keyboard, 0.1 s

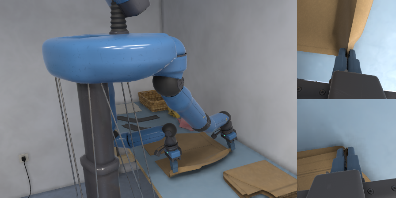R 471 745 1448, 29 94 17, 36 5 -93, 8. L 100 733 1209, 10 99 3, 35 0 -94, 6. Base. Camera 788, -1 28 96, 100 5 0

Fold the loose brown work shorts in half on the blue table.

R> a1 r6 w3 i1 l1 x2 L> a3 r10 w9 i1 l1 x1
